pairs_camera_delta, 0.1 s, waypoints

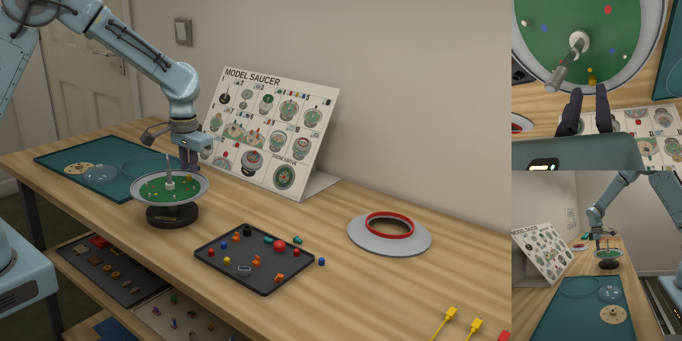R -166 -14 1107, 0 92 40, -75 -26 60, 21. Base. Camera 552, 0 -91 -41

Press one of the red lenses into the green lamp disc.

position x=+2 y=-2 z=-9 rotation rx=-0.6 ry=-0.1 rz=+0.8 | base forward=+0 left=-1 turn_left=+0.0
